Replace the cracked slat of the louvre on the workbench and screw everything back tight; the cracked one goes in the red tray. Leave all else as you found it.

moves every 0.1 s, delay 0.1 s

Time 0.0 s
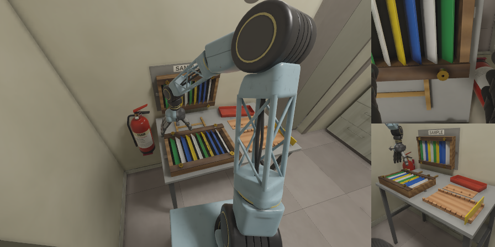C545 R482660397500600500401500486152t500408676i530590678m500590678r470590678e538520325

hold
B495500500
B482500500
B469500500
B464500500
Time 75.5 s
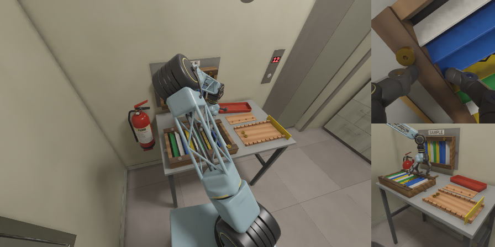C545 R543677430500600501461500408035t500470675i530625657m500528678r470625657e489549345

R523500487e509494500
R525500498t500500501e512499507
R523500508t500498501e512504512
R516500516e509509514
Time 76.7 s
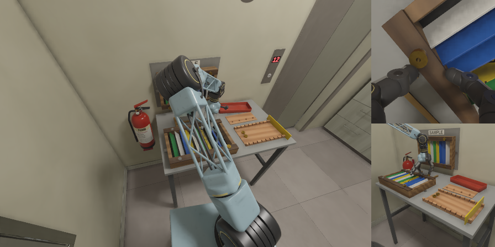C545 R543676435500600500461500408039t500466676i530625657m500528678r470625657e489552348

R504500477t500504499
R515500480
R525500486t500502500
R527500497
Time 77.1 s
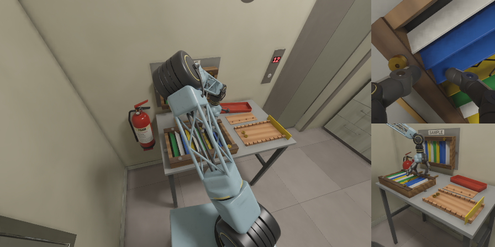C545 R548676427500600500461500408034t500471675i530625657m500528678r470625657e491547344

R525500507t500499501
R518500517
R509500522t500498500
R495500523
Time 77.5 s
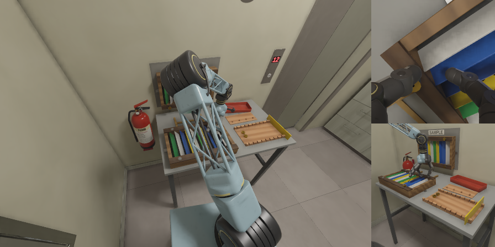C545 R554676432500600500461500408034t500471676i530625657m500528678r470625657e495550350

R486501521
R489503516t500499500
R496505511
R502504505
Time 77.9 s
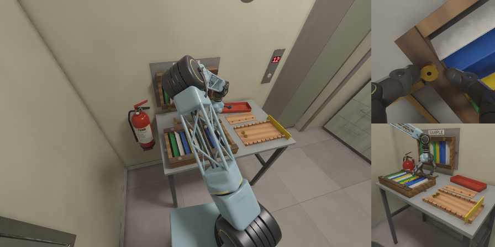C545 R551677439500600500461500408035t500469676i530625657m500528678r470625657e494554353

hold
hold
hold
hold
Rt500503500m500497500
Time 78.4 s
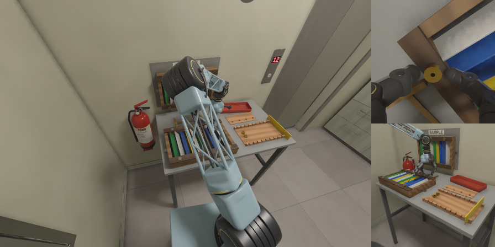C545 R551677440500600500461500408035t500470676i530625657m500528678r470625657e495555353

R500501500t500505500m500496500
hold
R500500500t500505500m500496500
Rt500505500m500496500
Rt500505500m500496500
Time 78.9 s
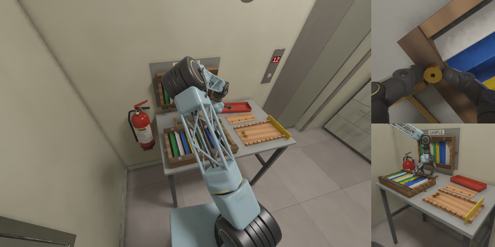C545 R551677440500600500461500408025t500475676i530625657m500523678r470625657e495555353

Rt500499500m500500501
R500499499500497500500t500505498i500498502m500492497r500498502
R500499499500481500500t500511496i500493506m500483494r500495505
R500499500500464500500t500516494m500477490r500493506
R501499500500453500500i500492506m500480492r500492506
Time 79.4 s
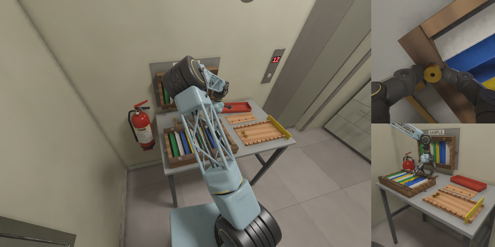C545 R551677439500600500476500403022t500476676i530621660m500520677r470623659e498552353

R500499500500450500500t500516494i500492506m500479491r500492506
R500499500501449500500i500492506m500479492r500492506
R500498500501449500500i500492505r500492505e520487497
R500498499500449500500i500492505r500492505
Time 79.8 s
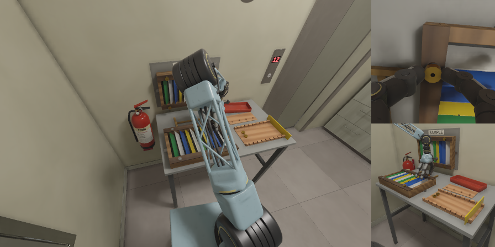C545 R551678440500600500544500410020t500477675i530612667m500520677r470613666e506547352

R500499500500449500500i500492505r500492505
R501499499500449500500i500492505r500492505
R500498499501449500500i500492505r500492505
R500499500500449500500i500494503r500493504
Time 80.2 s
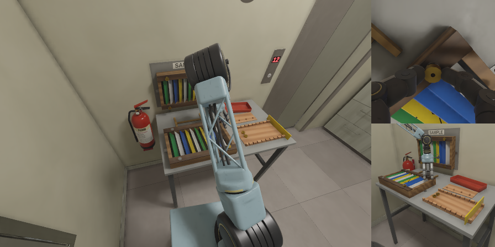C545 R551678440500600500592500461020t500477675i530603673m500520677r470603672e515543351

R500499500500449500500
R500499500500450500500
R500498499500450500500i500497501m500478491r500498501
R500499500500449501500
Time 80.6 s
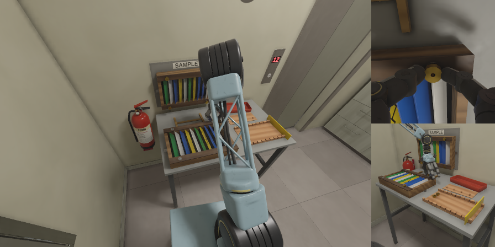C545 R551678440500600500595500530020t500477675i530598675m500521677r470598675e524540350

R500499500500448501500
R500498500500447501500
R500498500500447500500
R500499500500447500500
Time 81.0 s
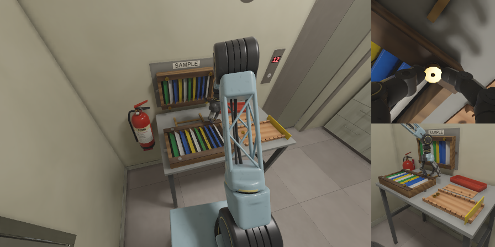C545 R551678440500600500551500586020t500477675i530595676m500520677r470597676e534538349

R500498500500447500500
R500498500500446500500
R500498500500446500500
R500498500500447500500
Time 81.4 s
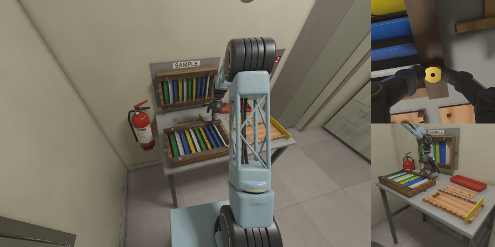C545 R551678440500600500479500598020t500477675i530595676m500520677r470597676e543537349

R500499500500447500500
R500498500500447500500
R500498500500447500500
R499498500500447500500
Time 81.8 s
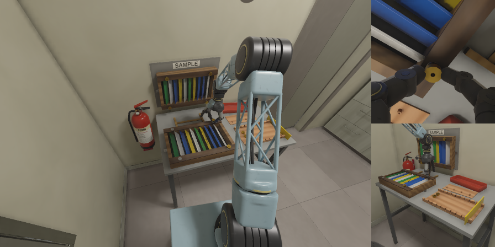C545 R551677440500600500414500550020t500477675i530595676m500520677r470597676e552537348

R499498499500446500500
R499498499500447500500e519502499
R499498499500448500500
R499498500500449500500
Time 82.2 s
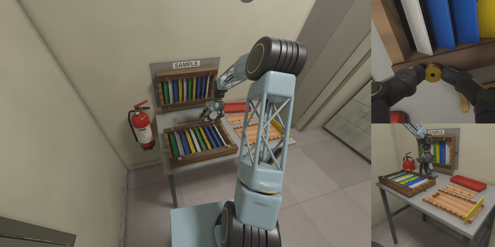C545 R551677440500600500402500479020t500477676i530595676m500520677r470597676e560538348

R500499499500449500500
R500499499500449500500
R499498499500449500500
R499498499500449500500
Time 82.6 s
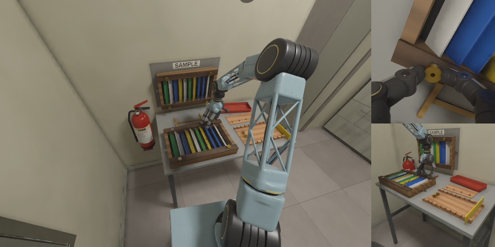C545 R551677440500600500433500426020t500477676i530595676m500520677r470597676e569541347

R500499499500449500500
R500501499500450500500
R501500500500460500500
R500500500500472500500
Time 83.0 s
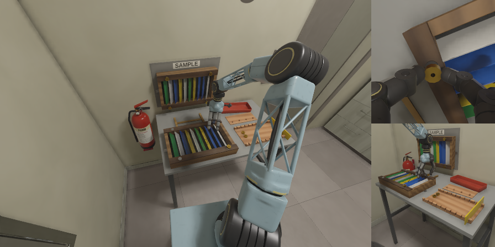C545 R551677439500600500497500400020t500477675i530595676m500520677r470597676e578544347

R500500500500480500500
R500501500500482500500e516507500
R500500499500482501500e534518500
R500500499500483501500e548529501
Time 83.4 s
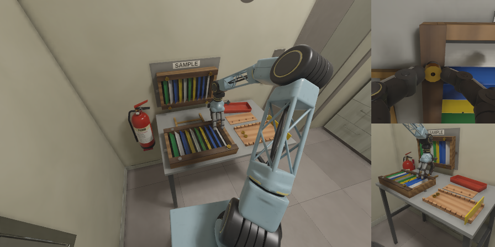C545 R551677440501600500526500403020t500477675i530595676m500520677r470597676e586547348

R501498500500489501500e538524500
R500496500
hold
hold
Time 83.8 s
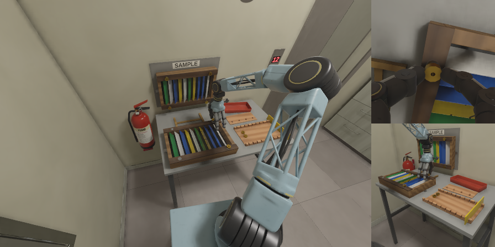C545 R551676440500600500539500408020t500477675i530595676m500520677r470597676e595553347

hold
hold
hold
R500498500
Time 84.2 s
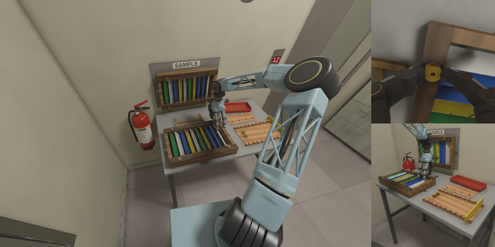C545 R551676439500600500538500408020t500477675i530595676m500520677r470597676e595553347

R500495500e502500499
R501491500500502500500e505500497
R503488499500505500500e507500495
R507487498500514500500e508499493
